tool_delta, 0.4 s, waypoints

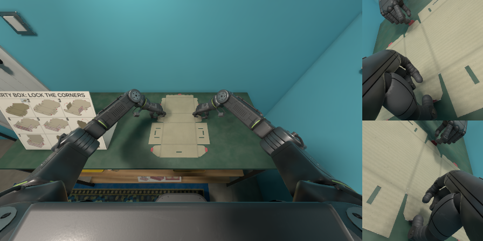R 114 585 441, -3 100 1, -98 -3 17, 13, tips 14 22 90, 15 57 92, 5 37 62, -8 34 55, -18 33 50. L -135 584 441, 3 100 1, -99 3 -17, 13, tips 14 -21 91, 14 -57 92, 5 -37 63, -9 -34 56, -18 -33 50. Base. Head 0 54. Camera 605, 0 81 58, 100 0 0

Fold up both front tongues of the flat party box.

R642462497496500491499t500500500i500501500m501499501r500500500l499500500 L646520498504501509500t500500500i500500500m500500500r500500500l500500501 B500500500 E500499
